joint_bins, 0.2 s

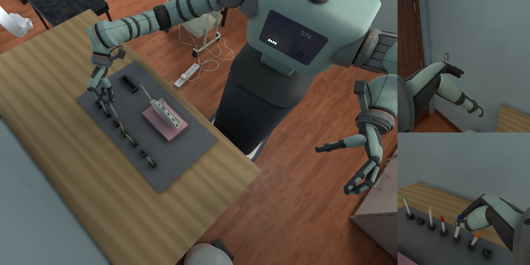R joints 23 51 11 94 91 -79 48, 553 -391 158, 17 56 -81, 98 -21 6, 0, tips 13 32 104, 13 47 105, 5 34 57. L joints -46 121 70 141 57 -80 172, 467 227 393, 72 -43 -54, -66 -67 -35, 81, tips 13 10 103, 18 -89 104, 3 -89 105. Torso joints 240. Base. Camera 736 30 829, -36 -16 -92, -55 83 8

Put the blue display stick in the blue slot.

111 131 145 144 153 129 136 0 128 128 128 128 128 128 128 128 128 128 128 128 128 128 128 128 255 128 128 128 128 128 128 128 128 128 128 128 128 128
